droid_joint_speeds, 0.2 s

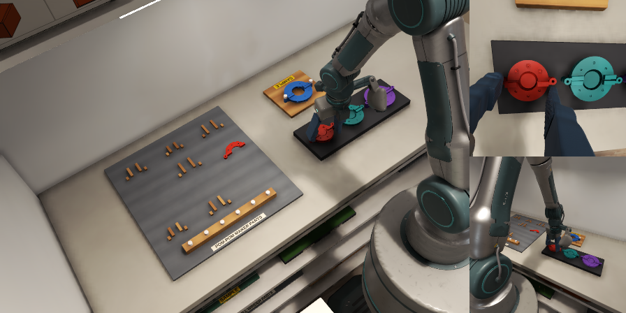R joints 8 22 130 -14 23 -155, 444 -82 49, 7 -10 -99, -34 -94 7, 69. Torso joints 145. Base. Camera -142 602 1074, 54 -30 -78, -60 -79 -11

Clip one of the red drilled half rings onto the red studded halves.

[0.13, 0.01, -0.16, 0.73, 0.29, -0.79, 0.24, 0.000, 0.000, 0.000, 0.00]
